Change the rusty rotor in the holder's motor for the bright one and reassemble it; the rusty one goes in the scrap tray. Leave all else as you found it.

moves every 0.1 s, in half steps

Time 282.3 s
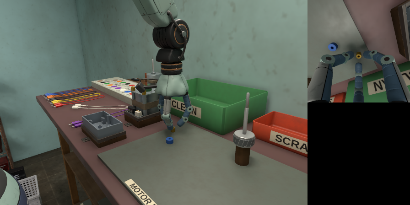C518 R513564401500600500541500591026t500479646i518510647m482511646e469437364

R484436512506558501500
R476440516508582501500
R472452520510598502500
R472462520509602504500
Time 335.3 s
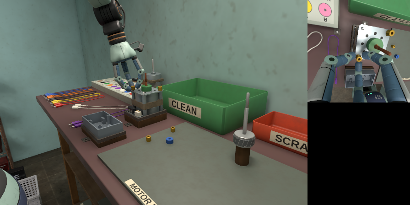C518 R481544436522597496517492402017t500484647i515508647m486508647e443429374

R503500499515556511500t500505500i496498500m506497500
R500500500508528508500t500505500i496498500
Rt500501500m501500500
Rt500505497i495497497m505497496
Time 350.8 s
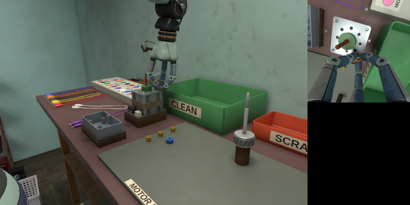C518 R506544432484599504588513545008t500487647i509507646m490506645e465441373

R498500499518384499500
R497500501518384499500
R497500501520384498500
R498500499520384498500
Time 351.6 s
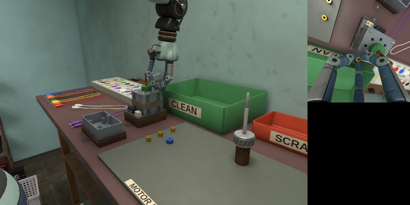C518 R506544432483598504440487579008t500487647i510506647m490506645e466441373

R498502499519382497500
R498502499519382497500
R498502499520384498500
R498502499520382500500
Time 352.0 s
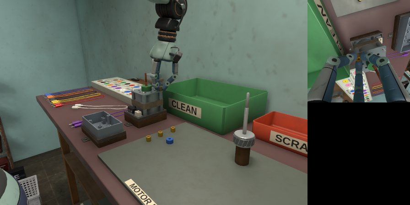C518 R506544432483598503402483502008t500488647i510506647m490506646e466441373

R498502499520388500500t500509496i493492495m507495496
R500502500517416501500t500503499i498497499m503498499
R501502498511454505500t500499500i501501500m499500500
R503502499497518512500t500497500i503502500m498502500
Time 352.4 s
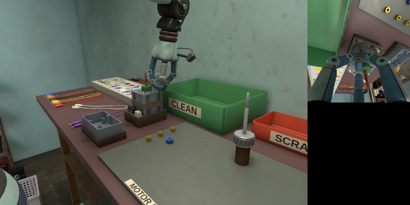C518 R506544432480598503413483454011t500486647i510507647m488507647e466442373

R502504501483580519500t500495500i505502500m496503500
R502502501474608515500t500492499i508504500m493505499
R500500500470616509500t500492499i506503500m494503500
R500498500470614504500t500496499i504502500m496501500
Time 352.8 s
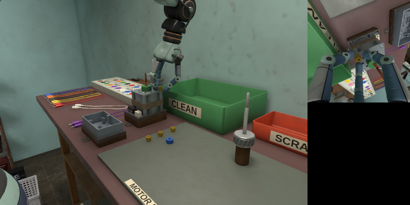C518 R506544432473596504409473532026t500478646i517511647m482511646e469444374

R500500500470612504500
R500500500468616503500t500502500
R500500500468614503500
R500500500470612504500
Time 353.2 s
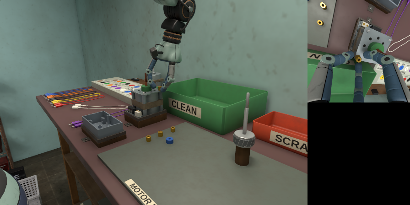C518 R506544432473596504467486593026t500479646i518510646m482510646e469444373

R500500500470614504500
R500500500468616503500
R500500500468614503500
R500500500470614504500
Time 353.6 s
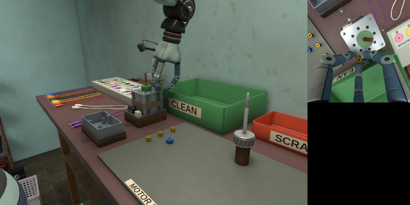C518 R506544432474596504549509586026t500479646i518511647m482510646e469444373

R500500500470616504500
R500500500470614504500
R500500500470614504500
R500500500468616503500
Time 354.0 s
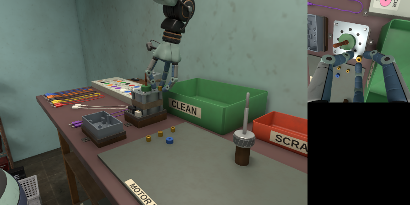C518 R506544432474597505595525517026t500479646i518511647m482510646e469444373

R500500500470614504500
R500502500470614504500
R500500500470612504500
R500500500468614503500
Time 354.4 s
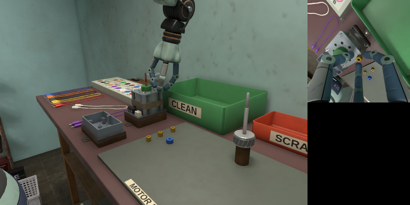C518 R506544432474597504572522435026t500479646i518511647m482510646e469444373

R500500500468614503500
R500500500470616504500
R500500500470614504500t500504500i496497500m504498500
R500500500470614500500
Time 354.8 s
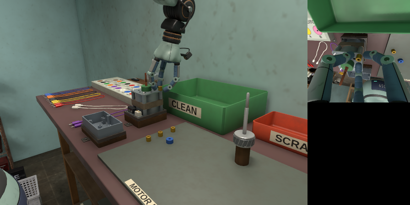C518 R506545432474597504495503400023t500481646i517510647m483510646e469444373

R500500500471610496500t500504500i496497500
R497498501480584491500t500504500i495497500m504498500
R497498501486556487500t500504500m504498500
R497500501492528492500t500504500i495498500
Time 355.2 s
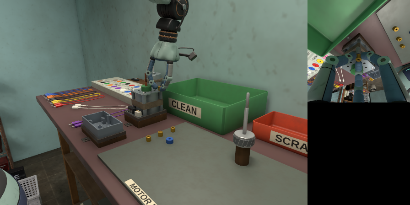C518 R505544432482598503443492418013t500485647i512507647m487507646e466442373

R499500502497510497500t500500501i495497500m504498500
Rt500499500i499500499m504498500
Rt500502499i497498498m501499499
Rt500506497i492496495m505497496
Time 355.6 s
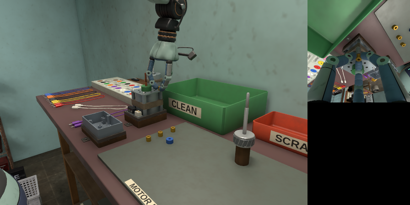C518 R505544432483599503441492419011t500486647i512506647m489506647e466441373

R500502500502484501500t500509496i489494494m508495494
R500500500509442500500t500507497
R500500500516404498500m508496496
R500500500520388498500t500507497i490493494m510497496
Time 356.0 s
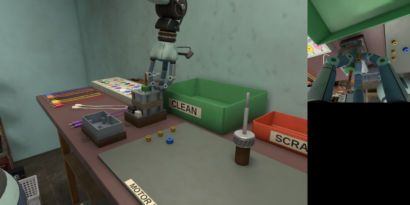C518 R506545432483599502487500401009t500487646i510507647m489505646e466441373

R500498500520384498500t500508496i489492493m511497495
R498498499520382498500t500509496i488491493m513496494
R497500501520384498500
R497500501520382498500
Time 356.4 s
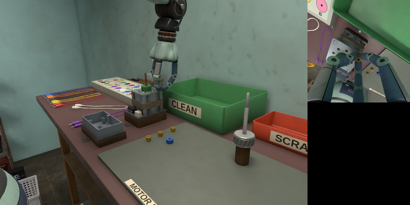C518 R506544432484599502567513427008t500488646i510507647m489505646e465441373

R498500499520382498500i488490493m512497494
R498500499520382498500
R498500499520384498500
R498500499520384500500
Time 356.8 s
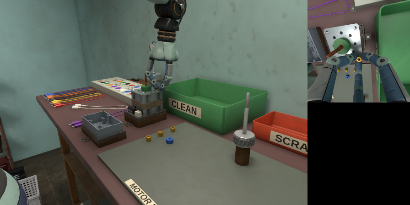C518 R506544432484599503598516508008t500488646i511507647m490505645e465440373

R497500501520384500500
R497500501520386498500i487489492m511497495
R498500499520384498500i487489491
R498500499520382498500
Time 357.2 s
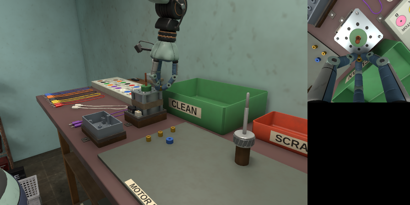C518 R506544432483599504557507582008t500488646i511507647m490506645e465440373

R497500501519384497500
R497500501519384497500
R498500499520382500500m511498495
R498500499520382500500
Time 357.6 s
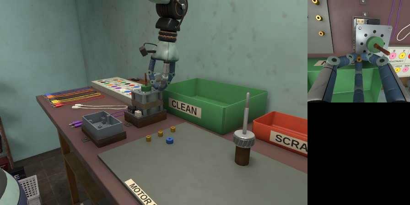C518 R506544432482598503475492596008t500488646i511507647m490506645e466441373

R496500498520382498500
R496500498520382498500
R496500498519382497500
R498500499519384497500i486488491m513499495
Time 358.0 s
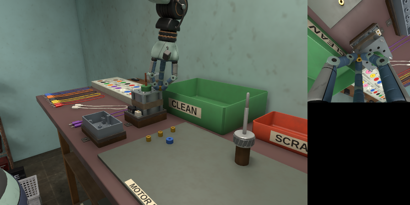C518 R506544432483598503410483540008t500488646i510507647m489506646e466441373

R498500499520384498500
R498500499520384498500
R498500499520390500500t500505497i491493494m508499496
R498502499514418502500t500501500i498499499m502499499
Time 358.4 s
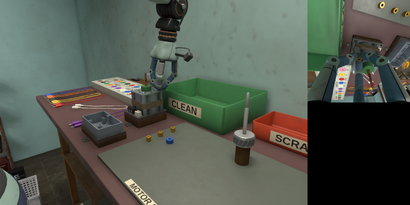C518 R506544432482598503410484460009t500488646i511506647m490507646e466441373

R501502498508464508500t500499500i501501500m498500500
R501502498494534515500t500497500i503502500m497502500
R501502498482588516500t500494500i507504500m495504500
R501502498476610511500t500492500i508504499m493505500
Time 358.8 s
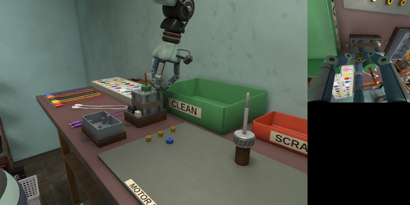C518 R506544432474596504404474493018t500483646i515509647m486508646e468444373

R500500500471614507500t500493500i505503499m495503500
R500500500469612506500t500497500i502501499
R500500500467616505500
R500500500468616503500
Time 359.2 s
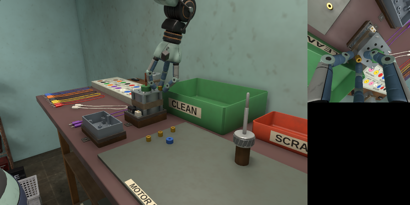C518 R506544432473596504434478572027t500479646i518511646m482511646e469444373

R500498500468616503500
R500500500470614504500
R500500500470614504500
R500500500468616503500
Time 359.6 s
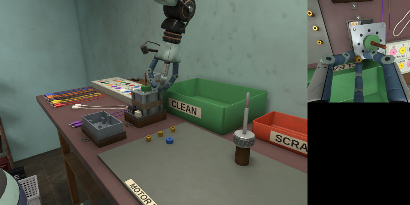C518 R506544432474596505512498599026t500479646i518511646m482511646e469444373

R500500500468616503500
R500500500470616504500
R500500500470612504500
R500500500470612504500
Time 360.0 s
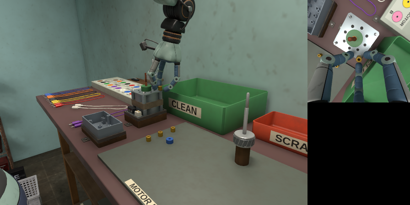C518 R506544432474596504582519554026t500479646i518511646m482511646e469444373

R500500500470616504500
R500500500470616504500
R500500500470614504500
R500500500468614503500
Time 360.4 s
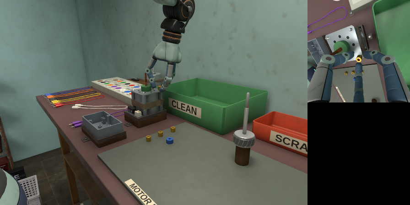C518 R506544432474597505591526469026t500479646i518511646m482511646e469444373

R500500500468614503500
R500500500470614504500
R500500500470614504500
R500500500470614504500
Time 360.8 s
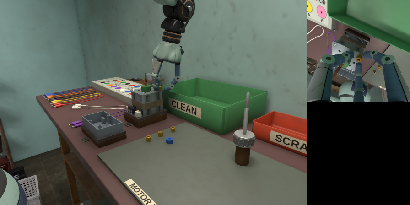C518 R506544432474596504534513407026t500479646i518511646m482511646e469444373

R500500500470614504500t500505500i497498500m504498500
R500500500470616500500
R498500499472606494500i497498500m504498500
R497498501479578489500t500505500i496498500m504497500
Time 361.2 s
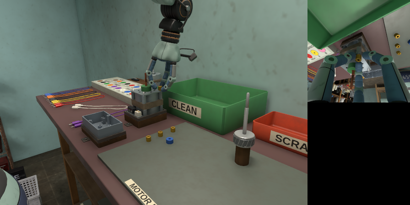C518 R506544432478597503456493410018t500483646i515509646m486509646e468443373

R497498501488552488500i497498500m504497500
R497500501494526493500t500504500i496498500
Rt500499500i496498500m504498500
Ri496498500m504498500
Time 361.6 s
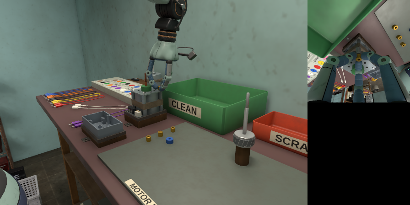C518 R505544432483598503441492419012t500485647i512507647m489506647e466441373

Rt500501500i500499500m501500500
Rt500506498i495497497m505497497
Rt500510496i491495494m509495494
R500502500503482499500t500511494i487493492m512493492
R500500500510436498500t500509496i490494494m510494494
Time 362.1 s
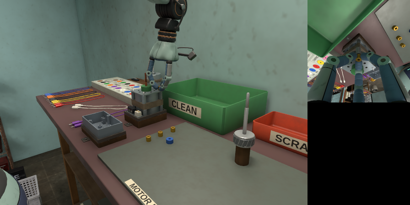C518 R505544432483599503446493416009t500487646i511507646m490506646e466441373

R500500500516400498500t500507497i493495496m508496496
R500500500520388498500i492494496m509495495
R500500500520384498500t500509496i491493495m510495494
R500500500520384498500t500510495i489492494m511494493
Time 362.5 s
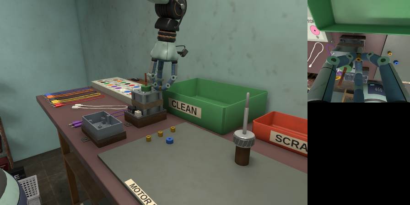C518 R505544432484599502523506403009t500487647i511507646m490506646e465441373

R500500500520384498500
R500500500520382498500
R499500502520384498500
R499500502520384498500
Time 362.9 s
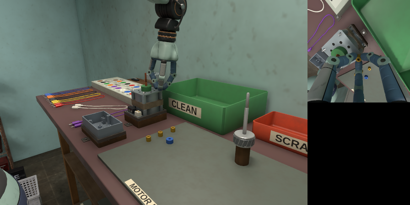C518 R506544432484599503588516456009t500487647i510507646m490506646e465441373

R499500502520384498500
R499500502519384497500
R499500502520382498500i490492494m511495495
R497498501520384498500
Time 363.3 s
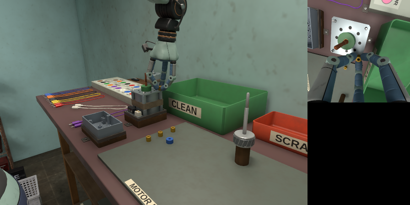C518 R506544432484599503590514542008t500487647i510507646m490506645e465441373

R497498501520386498500
R497500501519384497500
R497500501519382497500
R497500501520384500500
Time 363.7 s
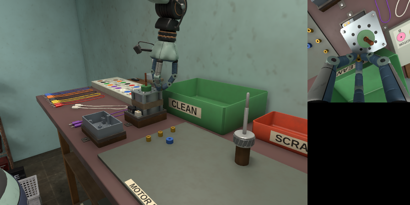C518 R506544432484599503526501596008t500487646i510507646m491506646e465441373

R498500499520382500500
R498500499520384498500
R498500499520382498500
R498500499519384497500
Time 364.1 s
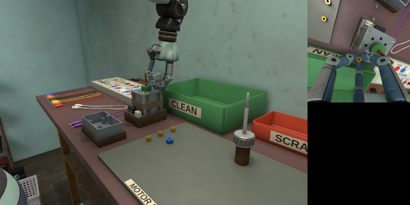C518 R506544432482598503442487581008t500488646i510507646m491507646e466441373

R498500499519384497500
R498500499520384498500
R498500499520384498500
R498500499520384498500
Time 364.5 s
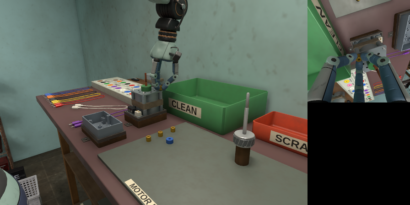C518 R506544432483598503402482505008t500488646i510507646m491507646e466441373

R498500499518396499500t500506497i494495496m506496496
R501500498514424502500t500501499i499499499m501499499
R501500498506470507500t500498500i502501500m498501500
R503500499492540514500t500496500i503502500m497502500
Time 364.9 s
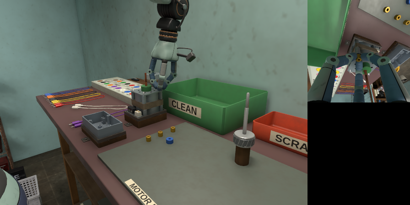C518 R506544432480598503413484453011t500486646i511508646m489507647e467442373

R503502499481592518500t500493500i507503500m494504500
R502502501475610513500t500493500m492504500
R500500500471614507500t500496500m494502500
R500498500470614504500
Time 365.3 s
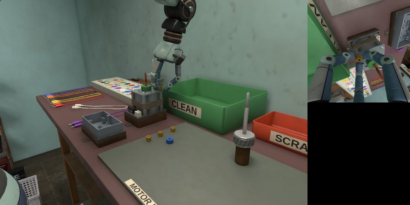C518 R506544432473596504408473527025t500479646i517511646m483511646e469444373

R500500500468616503500m499500500
R500500500468612503500
R500500500468614503500
R500500500470616504500
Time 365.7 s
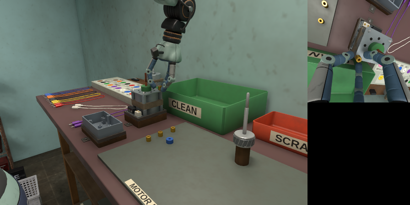C518 R506544432474596504464486592026t500479646i518511646m482511646e469444373

R500500500470612504500
R500500500470612504500
R500500500470612504500
R500500500470614504500
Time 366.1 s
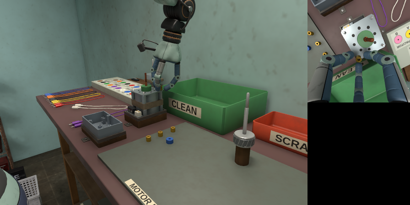C518 R506544432474596505545508589026t500479646i518511646m482511646e469444373

R500500500470614504500
R500500500470614504500
R500500500470614504500
R500500500470614504500
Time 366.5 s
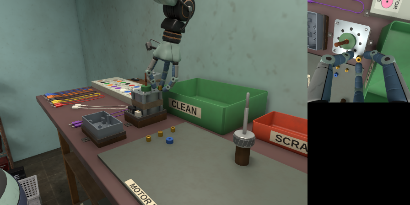C518 R506544432474596505595524521026t500479646i518511646m482511646e469444373

R500500500470614504500
R500500500470612504500
R500500500470612504500
R500500500467614505500
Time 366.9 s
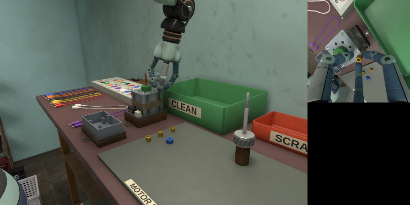C518 R506544432474597505575523438026t500479646i518511646m482511646e469444373

R500500500467614505500
R500500500468616503500
R500500500469616502500t500504500i497497500m504498500
R498500499470614498500
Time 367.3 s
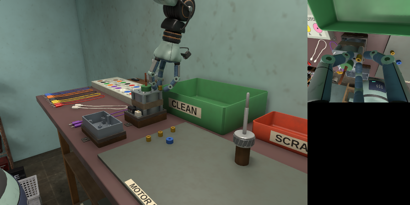C518 R506544432474597504501504400025t500480646i518511646m482511646e469444374

R498498499474604495500t500504500i496498500m504498500
R497498501481576489500t500504500i496498500m504497500
R497500501488548488500t500504500i496498500m504497500
R499500502494522493500t500504500i496498500m504497500
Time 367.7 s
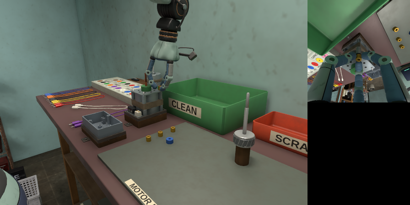C518 R505544432482598503445492417014t500485646i513508646m487508647e466441373

Rt500504500i496498500m504497500
Rt500499500i500499500m505498500
Rt500502499i497498498m504498498
Rt500506497i492495495m508496495
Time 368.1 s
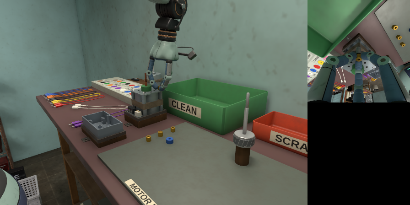C518 R505544432483598502442492419011t500486647i512507647m489506647e466441373

R500500500504478500500t500508497i491494495m508495494
R500500500512432499500t500507497
R500500500517398496500t500506497
R500500500520388498500i491494495m510496495
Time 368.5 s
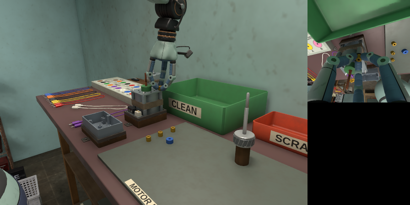C518 R505544432483599502492501400009t500488646i511507646m489505646e465441373

R500498500520384498500t500507496i490493494m511495494
R500500500520382498500t500508496i489491493m513495493
R500500500520382498500
R500498500520386498500i490491494
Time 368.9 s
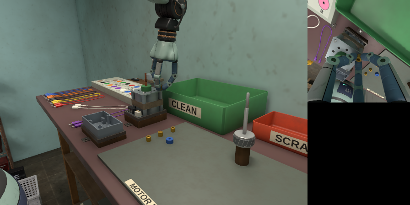C518 R506544432483599503571514431008t500487646i510507646m489505646e465441373

R498498499520384498500
R498500499520386498500
R500500500520384498500
R500500500520382498500
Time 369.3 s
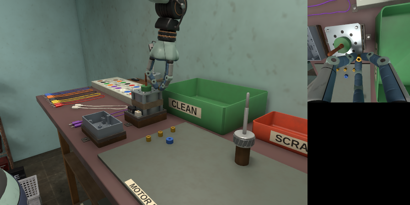C518 R506544432483599503598516512008t500488646i511507646m490505645e465440373

R497500501519382497500i489491493m512496494
R497500501519382497500
R497500501520384498500
R498500499520384500500
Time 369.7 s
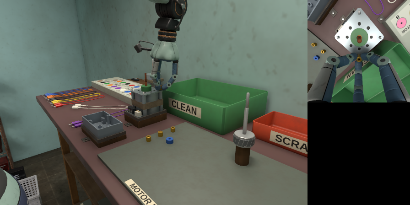C518 R506544432483599504554506584008t500488646i511507646m490505645e465440373

R498500499520384500500
R498500499520382498500
R498498499520382498500i489490492m511497495
R496500498519382497500
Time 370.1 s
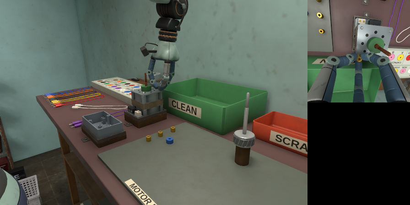C518 R506544432483598503469491595008t500488646i511507647m490505646e466441373

R496500498519384497500
R498498499520384498500
R498500499520382498500
R498500499519384497500
